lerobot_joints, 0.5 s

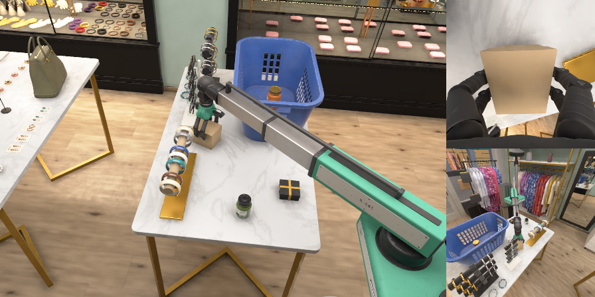R joints 41 197 225 0 -90 -107, 726 -596 68, 0 0 -100, 41 91 0, 85, tips 18 -52 147, 18 49 147, -18 50 147, -18 -51 146. Torso joints 724. Camera 560 616 1135, 5 -72 -69, -99 -10 3
{"j1.pos": 41.4, "j2.pos": 197.3, "j3.pos": 225.3, "j4.pos": 0.0, "j5.pos": -90.2, "j6.pos": -107.0, "grip.pos": 68, "thumb_x.pos": 18.4, "thumb_y.pos": -51.8, "thumb_z.pos": 146.6, "index_x.pos": 18.4, "index_y.pos": 49.4, "index_z.pos": 146.6, "middle_x.pos": -18.4, "middle_y.pos": 49.5, "middle_z.pos": 146.7, "ring_x.pos": -18.4, "ring_y.pos": -51.4, "ring_z.pos": 146.4, "t1.pos": 724.3}

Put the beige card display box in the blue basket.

{"j1.pos": 41.4, "j2.pos": 197.4, "j3.pos": 225.4, "j4.pos": 0.0, "j5.pos": -90.2, "j6.pos": -107.0, "grip.pos": 56, "thumb_x.pos": 18.5, "thumb_y.pos": -48.0, "thumb_z.pos": 146.7, "index_x.pos": 18.4, "index_y.pos": 42.8, "index_z.pos": 147.2, "middle_x.pos": -18.4, "middle_y.pos": 42.8, "middle_z.pos": 147.3, "ring_x.pos": -18.4, "ring_y.pos": -42.8, "ring_z.pos": 146.6, "t1.pos": 754.2}
